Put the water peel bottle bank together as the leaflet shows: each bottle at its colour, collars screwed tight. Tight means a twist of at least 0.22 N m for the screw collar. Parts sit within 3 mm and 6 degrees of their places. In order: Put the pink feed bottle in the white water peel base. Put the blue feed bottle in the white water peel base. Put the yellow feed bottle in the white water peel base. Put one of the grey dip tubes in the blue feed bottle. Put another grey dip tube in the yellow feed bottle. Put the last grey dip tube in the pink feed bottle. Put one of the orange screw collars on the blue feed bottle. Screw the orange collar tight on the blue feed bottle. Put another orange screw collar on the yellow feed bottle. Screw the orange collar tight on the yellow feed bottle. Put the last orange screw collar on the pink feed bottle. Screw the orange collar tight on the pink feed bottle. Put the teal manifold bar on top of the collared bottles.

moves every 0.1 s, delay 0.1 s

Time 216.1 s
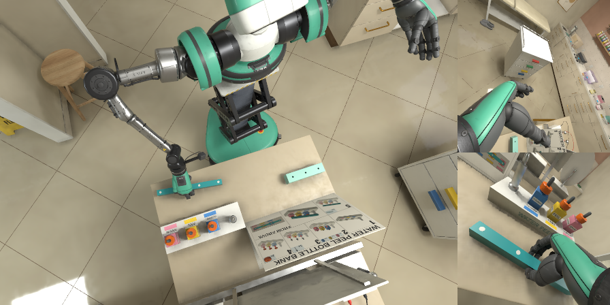C574 R456772286500600500517500401021t515528624i524563626m506563626r490541566l479539560e404668353 L630643360503535406412456481096t515512623i521394624m504394625r487393622l472396602e619652475

R500490500i498485495m499485493r500500497l501500497
R500479500t504531488m499484493r500500497l501500497
R500470500t503530488r500500497
R500468500t503529488m500485493r500500497l500500498
R500478500t503528489i497486495r500500497l500500498
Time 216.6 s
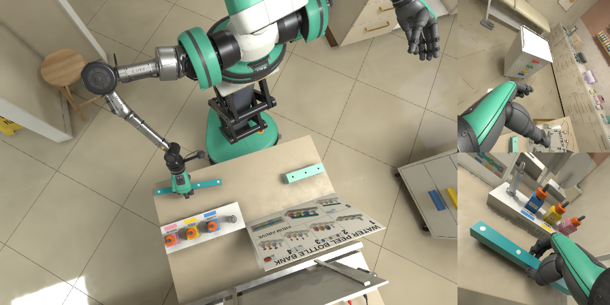C574 R456765286500600500517500401018t515530624i524563625m505563625r490540561l479539555e404664356 L630643360503535406412456481096t515512623i521394624m504394625r487393622l472396602e619652475

R500491500t503526490m500486494l500501498
Ri498487495r500501498
Rt502525491m498487494l500501499
Rt502524491i498488496l500501499
Ri498488496r499501499
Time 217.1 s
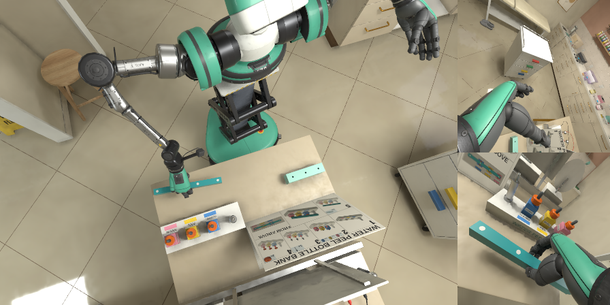C574 R456759285500600500517500401018t515530624i524563625m507563626r490541558l479540552e404660358 L630643360503535406412456481096t515512623i521394624m504394625r487393622l472396602e619652475

R502493496l500501499
R504483489500499499500r500501499
R508473479500497499500
R512467469500496500500e502501492
R515465462499496500500t502525491i498487496r499501499
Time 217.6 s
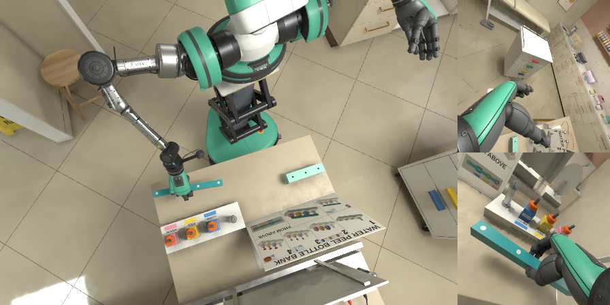C574 R457753281500600500518500402018t515530624i524563625m506563625r490542556l478542551e404658357 L630643360503535406412456481096t515512623i521394624m504394625r487393622l472396602e619652475

R517465458499496499500
R517467457500496499500
R517467457500496499500
R518469456499495499500
R518471454498494499500
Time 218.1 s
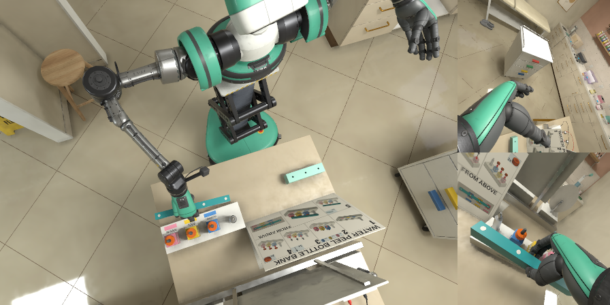C574 R467735258502600501526500403018t515530624i524563625m506563625r490543556l478542551e407673345 L630643360503535406412456481096t515512623i521394624m504394625r487393622l472396602e619652475

R516482461499495499500t502524492i498488496m500488495
R511498474
R506508486
R502506494
R501502498
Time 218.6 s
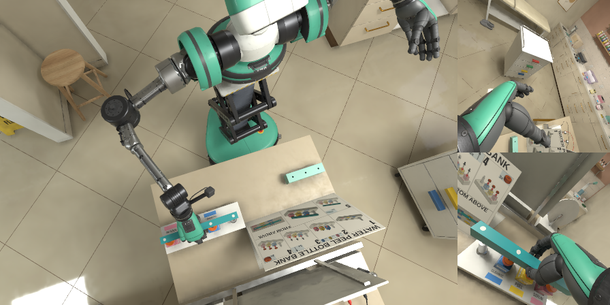C574 R473731244503600501532500405018t515530624i523563625m506563626r490543556l478542551e413687335 L630643360503535406412456481096t515512623i521394624m504394625r487393622l472396602e619652475

R500500500t502523492
hold
hold
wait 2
R499505498
R499510496500499501500
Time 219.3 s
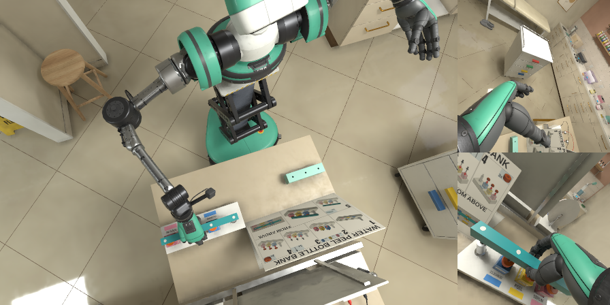C574 R473732244503600500531499405018t515529624i523563625m506563625r490543556l478542551e413687335 L630643360503535406412456481096t515512623i521394624m504394625r487393622l472396602e619652475

R499512497
R500509499
R500508500
R500506500
R500504500
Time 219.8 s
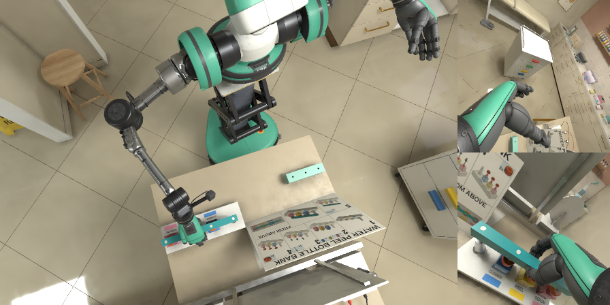C574 R472737242502600500532499405018t515529624i523563625m506563625r490543556l478542551e414689334 L630643360503535406412456481096t515512623i521394624m504394625r487393622l472396602e619652475

hold
hold
hold
R500503501
R500508501
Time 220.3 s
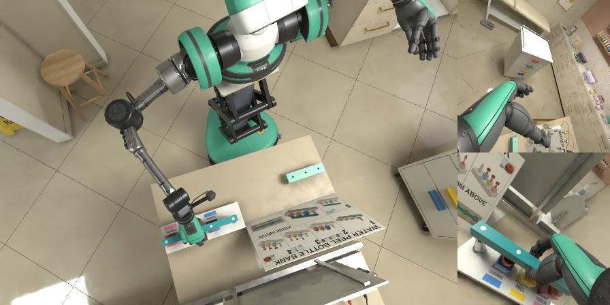C574 R473738242502600500532499405018t515529624i523563625m506563625r490543556l478542551e414689334 L630643360503535406412456481096t515512623i521394624m504394625r487393622l472396602e619652475

R500511501
R500510500
R500506500
hold
hold
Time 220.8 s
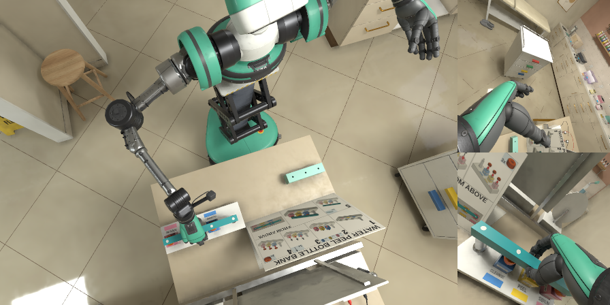C574 R473741242502600500532499405018t515530624i523563625m506563625r490543556l478542551e414690334 L630643360503534406412456481096t515512623i521394624m504394625r487393622l472396602e619652475

Rt501524491
Rt501518494i499490497m499490496
Rt500506498i500497499m500497499
R500503500t500499500i500501500m500501500
R500502500t500499500i500502500
R500499500t500499500i500502500m500502500
R499489500t500498500i500502500m500502500
R499478500t500495500i500505500m500506500r500499501l500499501
R500468501499500500500t500492500i500508500m500509500r501497503
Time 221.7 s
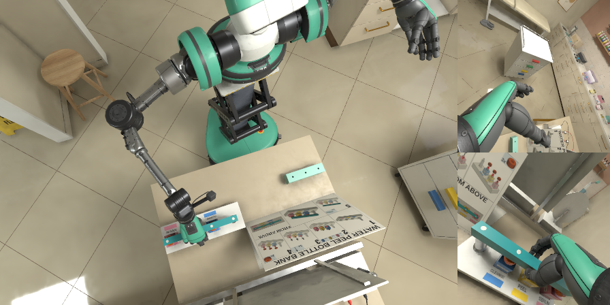C574 R473741242502600500532499405024t515527624i523566626m506565626r490543556l478542551e414690334 L630643360503535406412456481096t515512623i521394624m504394625r487393622l472396602e619652475

R501464501497500500500t500499500i500502500m500503500r500498506l501498505
R500459501493500501500t500496500i500505500m500505500l501499504
R499456502490501501500t500498500i500502500m500502500r500500503l501498504
R500454502488500501500t500492500i500508500m500508500r500500502l500500504
R501454502487500501500t500498500i500502500m500501500r500500502
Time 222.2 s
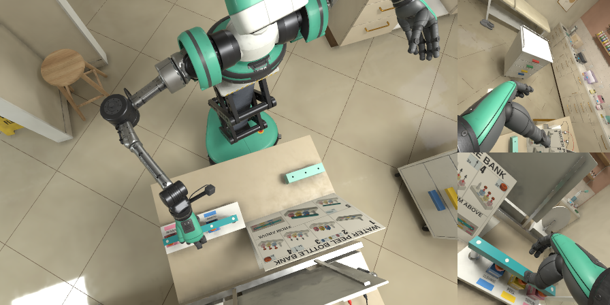C574 R472722243501600491532491406038t515520624i523573626m506574626r490540562l479539556e412684336 L630643360503535406412456481096t515512623i521394624m504394625r487393622l472396602e619652475

R500463502490500501500t500494500i500506500m500505500r500500502l500500502
R500473501494500500500t500490500i500509500m500509500r500500502
R500486500t500485500i500515500m500515500r500500502l501500501
Rt501483500i500517500m500517500
Rt501485500i500514500m500515500
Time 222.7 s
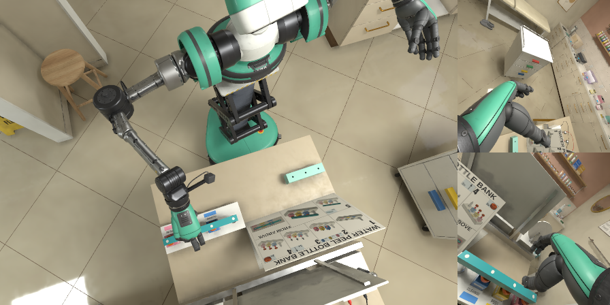C574 R473705243500597476532478408064t514508624i524586626m506586626r490540565l479539559e410679339 L630643360503535406412456481096t515512623i521394624m504394625r487393622l472396602e619652475

Ri500509500
Rt500496500
hold
hold
hold
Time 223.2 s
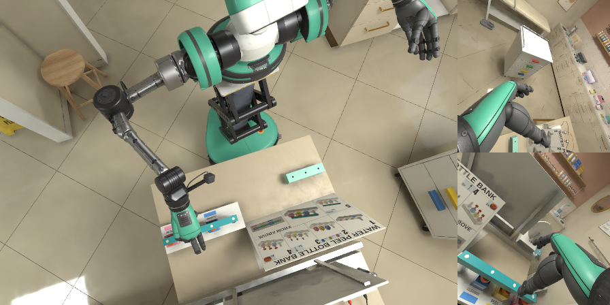C574 R473705243500597477532478408094t515492624i524602626m506601626r490540566l479539560e410679339 L630643360503535406412456481096t515512623i521394624m504394625r487393622l472396602e619652475

hold
hold
hold
hold
hold
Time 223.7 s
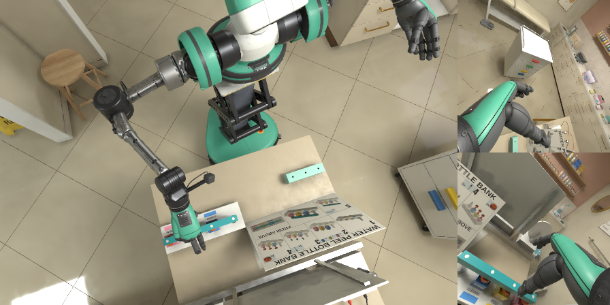C574 R473705243500597477532478408094t515492624i524601626m506601626r490540566l479539560e410679339 L630643360503535406412456481096t515512623i521394624m504394625r487393622l472396602e619652475

hold
